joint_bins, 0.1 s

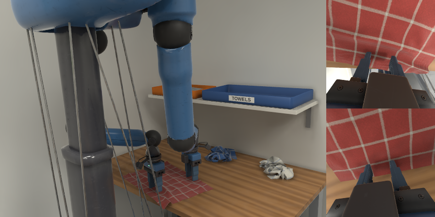R joints -34 8 77 0 -85 -129, 412 9 25, 0 0 -100, 29 96 0, 42. L joints -46 -22 106 0 -84 37, 227 65 26, 0 0 -100, -15 -99 0, 44. Torso joints 763. Camera -565 -805 623, 69 69 -20, 70 -71 -5

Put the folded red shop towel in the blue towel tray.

128 130 123 128 131 125 114 126 129 126 128 128 124 119 128
